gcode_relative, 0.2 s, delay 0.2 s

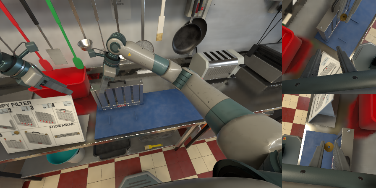R 584 107 272, -1 45 -89, 100 0 -1, 26. L 556 257 327, 26 -34 -90, -77 -63 2, 46. Base. Head -12 49. Camera 133 -13 710, 64 -13 -75, -20 -98 0

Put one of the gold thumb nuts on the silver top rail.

T1 G91 G1 X18.7 Y10.1 Z-3.6 A0.0 B0.0 C0.0 S15.9
